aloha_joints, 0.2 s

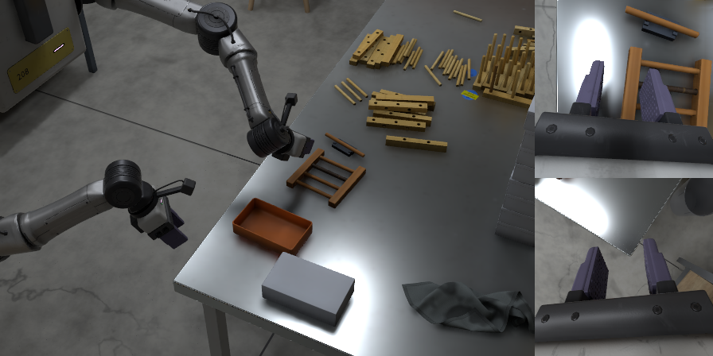R joints 47 34 -39 99 -128 85 -5, 606 -194 143, 40 28 -87, 70 -71 10, 42. L joints 80 13 -106 54 54 -102 -50, 663 243 82, 6 76 -64, 100 -8 0, 42. Torso joints 283. Base. Camera 1320 -938 1276, -39 60 -70, 86 51 -3
[1.396, 0.230, -1.856, 0.945, 0.951, -1.777, -0.867, 0.45, 0.816, 0.585, -0.685, 1.727, -2.231, 1.487, -0.090, 0.45, 0.283, 0.000, 0.000, 0.000]

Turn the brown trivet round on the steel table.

[1.340, 0.146, -1.862, 0.744, 0.929, -1.690, -0.935, 0.45, 0.815, 0.586, -0.684, 1.728, -2.231, 1.488, -0.090, 0.45, 0.283, 0.000, 0.000, 0.000]
